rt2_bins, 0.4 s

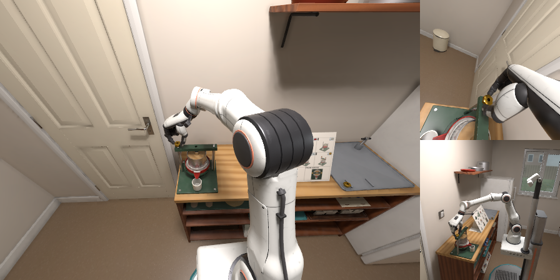R 616 271 257, -1 1 -100, 39 92 1, 14, tips 21 42 176, 21 92 177, 9 64 89, -14 60 80, -31 59 72. Base. Camera 26 150 774, 75 -7 -65, -9 -100 0

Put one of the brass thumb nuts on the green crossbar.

0 128 128 127 128 128 128 221 127 116 131 127 139 131 128 128 128 128 128 128 128 128 128 128 128 128
